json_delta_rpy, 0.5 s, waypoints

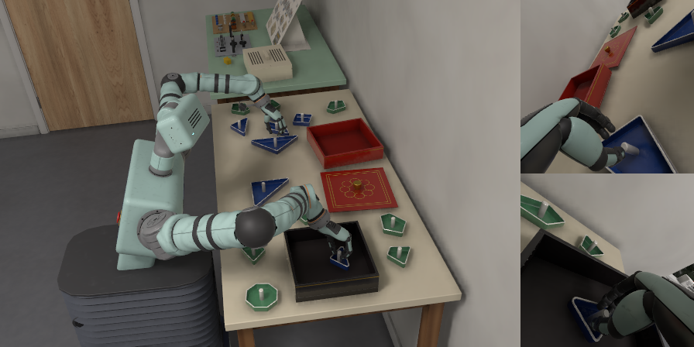R 598 -205 855, 2 -1 -100, 86 -52 2, 11, tips 13 26 105, 18 50 106, 3 49 106. L 498 473 869, -1 0 -100, -84 55 1, 22, tips 13 -22 104, 18 -57 105, 4 -56 105. Base. Camera 341 -1302 1924, 4 82 -57, 99 -10 -7

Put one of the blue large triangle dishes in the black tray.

{"right": {"position": {"x": -1.4, "y": -4.2, "z": 32.4}, "rotation": {"roll": 0.0, "pitch": 0.1, "yaw": 0.5}, "grip": 0.25, "thumb": {"thumb_x": 0.0, "thumb_y": -3.7, "thumb_z": -0.7}, "index": {"index_x": 0.0, "index_y": 7.0, "index_z": -0.8}, "middle": {"middle_x": 1.0, "middle_y": 7.9, "middle_z": -0.9}}, "left": {"position": {"x": 0.1, "y": -0.2, "z": -2.9}, "thumb": {"thumb_x": -0.2, "thumb_y": 0.1, "thumb_z": 0.0}, "index": {"index_x": 0.0, "index_y": -0.1, "index_z": 0.0}, "middle": {"middle_x": 0.0, "middle_y": 0.1, "middle_z": 0.0}}}
